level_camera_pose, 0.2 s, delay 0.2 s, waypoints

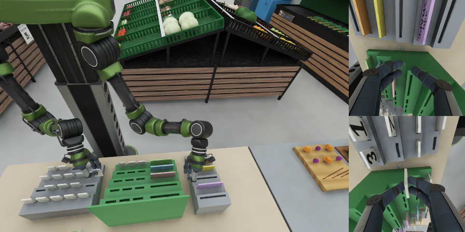R -325 739 338, 26 96 -4, -10 6 99, 2, tips 0 -10 145, 12 9 147, -12 9 146. L 104 723 323, -18 98 -11, 11 -9 -99, 17, tips 0 17 145, 12 -17 147, -12 -17 147. Base. Camera 1730, 4 72 69, 100 -5 0
R419685334526596496490506599002t500500500i500500500m500500500 L526681331482598489511491401017t500500500i500500500m500500500 B500500500

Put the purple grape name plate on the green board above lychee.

R446689342526596497490506599000t500507497i500493498m500494498 L545680327483598487511489401016 B500499500
